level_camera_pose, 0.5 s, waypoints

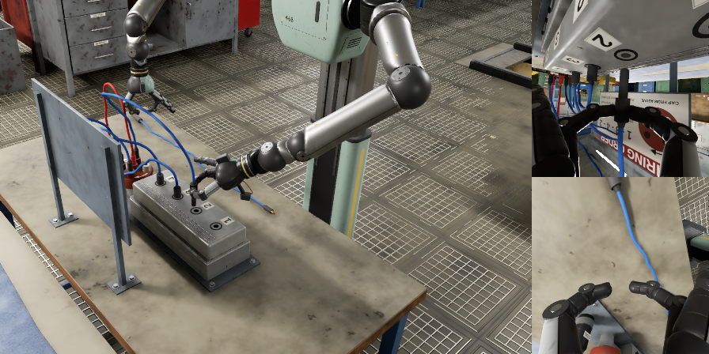R -395 874 1738, 2 100 -6, 94 0 34, 22, tips 0 -20 129, 23 103 129, 0 19 131, -23 102 129. L -154 789 1157, -88 47 4, -4 0 -100, 13, tips 0 19 128, 23 -102 129, 0 -12 131, -23 -103 129. Base. Camera 1838, 3 54 84, 100 -5 0
R401719685502600494594500534022t500500500i500500500m500500500r500500500 L461697539412547504496500400013t500500500i500500500m500500500r500500500 B500500500

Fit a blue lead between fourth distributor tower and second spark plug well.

R395727710478590539581495558022r500501500 L461697539412547504495500400000t500491496m500515491
